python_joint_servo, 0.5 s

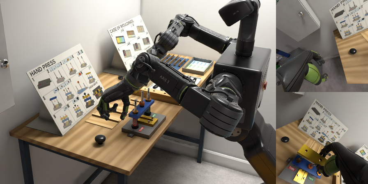R joints 106 6 -85 107 70 -99 99, 411 74 210, 1 0 -100, 100 -1 1, 30, tips 15 25 124, 23 70 125, 7 70 125, -10 43 56, -22 42 51. L joints 45 110 -25 129 86 -73 52, 347 418 235, 1 0 -100, -94 -34 -1, 36, tips 14 -21 124, 24 -72 125, 6 -72 126, -10 -40 66, -21 -39 60. Torso joints 342. Base. Camera -162 1338 828, 38 -82 -43, -90 -43 2
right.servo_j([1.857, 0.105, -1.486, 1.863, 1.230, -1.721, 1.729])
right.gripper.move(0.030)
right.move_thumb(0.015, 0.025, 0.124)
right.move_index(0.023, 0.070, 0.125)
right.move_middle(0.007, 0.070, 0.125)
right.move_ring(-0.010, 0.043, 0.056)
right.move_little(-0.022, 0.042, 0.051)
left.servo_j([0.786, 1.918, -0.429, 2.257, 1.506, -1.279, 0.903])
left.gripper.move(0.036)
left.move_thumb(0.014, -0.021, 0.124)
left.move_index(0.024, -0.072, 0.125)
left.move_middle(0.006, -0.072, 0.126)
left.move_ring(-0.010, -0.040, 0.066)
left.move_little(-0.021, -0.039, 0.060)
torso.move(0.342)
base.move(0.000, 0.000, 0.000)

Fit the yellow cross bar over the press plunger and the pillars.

right.servo_j([1.823, 0.098, -1.513, 1.902, 1.203, -1.720, 1.776])
right.gripper.move(0.015)
right.move_thumb(0.018, 0.053, 0.114)
right.move_index(0.022, 0.056, 0.121)
right.move_middle(0.006, 0.055, 0.120)
right.move_ring(-0.010, 0.042, 0.056)
right.move_little(-0.021, 0.041, 0.051)
left.gripper.move(0.035)
left.move_thumb(0.015, -0.021, 0.124)
